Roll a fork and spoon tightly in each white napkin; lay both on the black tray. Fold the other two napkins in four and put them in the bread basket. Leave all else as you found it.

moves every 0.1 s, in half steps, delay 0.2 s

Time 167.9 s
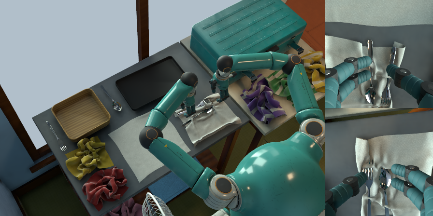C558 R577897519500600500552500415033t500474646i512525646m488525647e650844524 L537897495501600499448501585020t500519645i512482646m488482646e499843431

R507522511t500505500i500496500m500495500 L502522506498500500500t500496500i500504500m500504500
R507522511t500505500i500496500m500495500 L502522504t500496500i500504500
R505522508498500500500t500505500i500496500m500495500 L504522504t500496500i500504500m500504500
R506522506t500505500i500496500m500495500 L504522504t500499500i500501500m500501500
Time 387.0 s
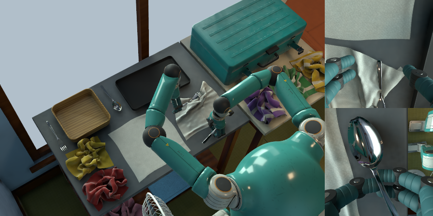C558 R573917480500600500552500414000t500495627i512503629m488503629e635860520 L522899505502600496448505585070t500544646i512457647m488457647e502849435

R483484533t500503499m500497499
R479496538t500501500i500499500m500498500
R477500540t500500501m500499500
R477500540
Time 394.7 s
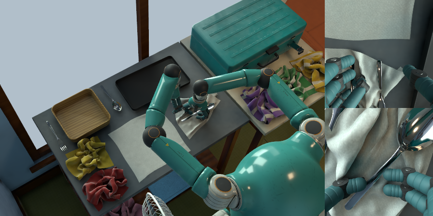C558 R552919503500600500595500468021t500475630i512513631m488513631e625860516 L522899505502600496448505585070t500544646i512457647m488457647e502849435

Rt500502499i500497499m500498499
Rt500503499
R500498500i500498499m500498500
R500496500
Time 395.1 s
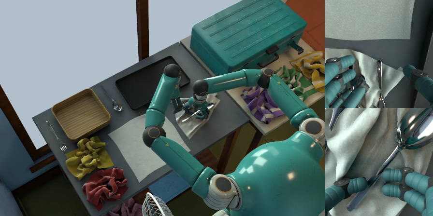C558 R552919503500600500595500468017t500477629i512512631m488511631e625860516 L522899505502600496448505585070t500544646i512457647m488457647e502849435

R500496500i500498500
Rt500501500i500498500m500499500
Rt500502500i500498500m500499500
Rm500498500
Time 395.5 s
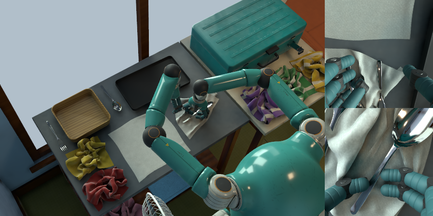C558 R552919503500600500595500468014t500479629i512510631m488509631e625859516 L522899505502600496448505585070t500544646i512457647m488457647e502849435

Ri500498500
Rt500502500
Ri500498500m500499500
Ri500498499m500499500
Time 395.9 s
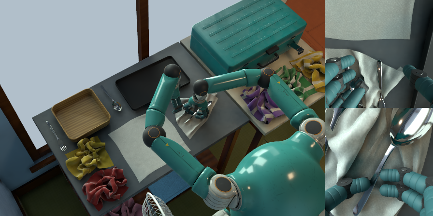C558 R552919503500600500595500468011t500480629i512509631m488508631e625859516 L522899505502600496448505585070t500544646i512457647m488457647e502849435

Rt500502500i500497499m500498500
hold
hold
Rt500502500i500498500m500499500
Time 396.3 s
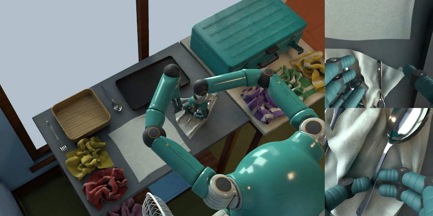C558 R552919503500600500595500468009t500481630i512508631m488507631e625859516 L522899505502600496448505585070t500544646i512457647m488457647e502849435

Rm500499500
Ri500498500
Rt500504499i500496499m500497499
R500502500t500506497i500495497m500495498
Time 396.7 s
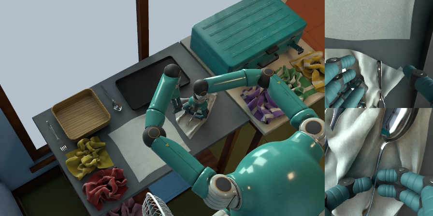C558 R552919503500600500595500468006t500483630i512506631m488505631e625859516 L522899505502600496448505585070t500544646i512457647m488457647e502849435

R500504500i500495497
Rt500505498i500495498m500496499
hold
Rm500497499
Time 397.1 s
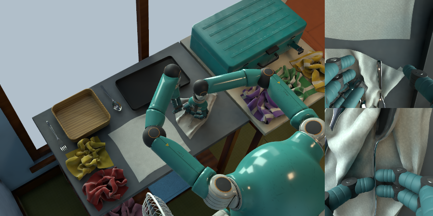C558 R552919503500600500595500468000t500486629i512503630m488502630e625859516 L522899505502600496448505585070t500544646i512457647m488457647e502849435

hold
hold
hold
hold
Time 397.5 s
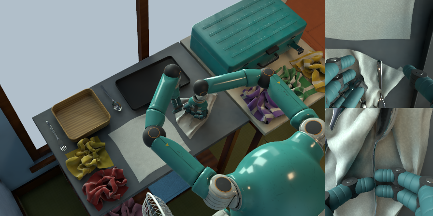C558 R552919503500600500595500468000t500486629i512502630m488502630e625859516 L522899505502600496448505585070t500544646i512457647m488457647e502849435

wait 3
R500496500t500505497i500496498m500497498
R500492500t500507496i500494497m500495498
R500486500
R500482500t500508496m500494498
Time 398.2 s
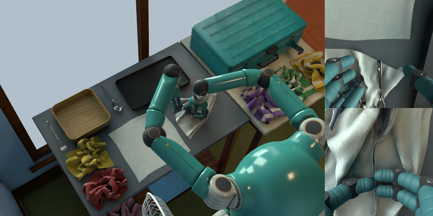C558 R552919503500600499595500468000t500486629i512502630m488502630e625859516 L522899505502600496448505585070t500544646i512457647m488457647e502849435

Ri500494496
hold
hold
R498496500502506500500
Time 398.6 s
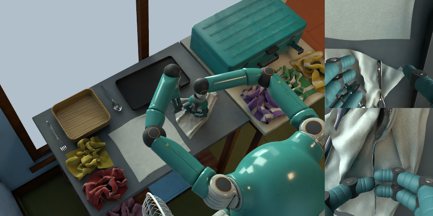C558 R552916503500600500595500468000t500487629i512502630m488501630e625858517 L522899505502600496448505585070t500544646i512457647m488457647e502849435

R498494500502510502500
R498494500504516504500
R498494502504520506500
R496494500504520506500
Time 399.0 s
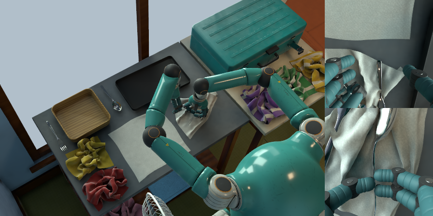C558 R552915503499600500594501465000t500487629i512502630m488501630e625858517 L522899505502600496448505585070t500544646i512457647m488457647e502849435

R496494500504520504500e506490502
R498496498504522504500
R498496498504522504500
R498498500502520506500
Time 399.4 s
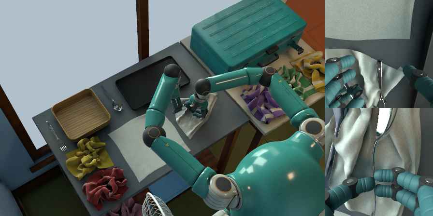C558 R551914503495600504587506451000t500487629i512502630m488501630e626857517 L522899505502600496448505585070t500544646i512457647m488457647e502849435

R498498500504520506500
R498498500506520506500
R496500498506520506500
R498500498506520504500
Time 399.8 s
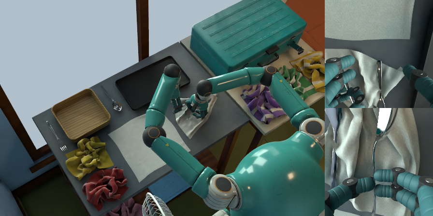C558 R551914503492599507578511438000t500487629i512502630m488501630e627857518 L522899505502600496448505585070t500544646i512457647m488457647e502849435

R498500500508520505500
R498500500508520507500
R498500498506520506500
R498500498506520504500
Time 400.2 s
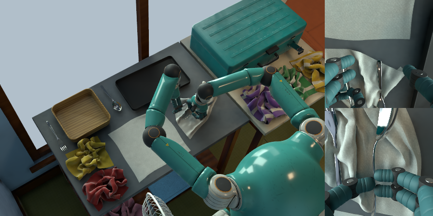C558 R550914503489599513567517428000t500487629i512502630m488501630e627857517 L522899505502600496448505585070t500544646i512457647m488457647e502849435

R498500498508518505500
R498500498506516504500
R498500500504512504500
hold
